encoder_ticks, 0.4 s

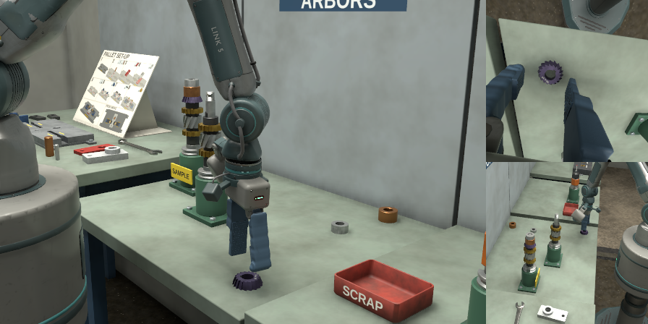R joints 26 39 124 13 20 -39, 419 -171 55, 0 9 -100, -1 100 9, 69. Torso joints 193. Base. Camera -21 -1020 473, 45 85 -26, 88 -47 0
2347,2490,3462,2200,2272,1601,69,193,0,0,2048

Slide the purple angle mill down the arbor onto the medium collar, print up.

2349,2507,3460,2210,2257,1588,69,193,0,0,2048
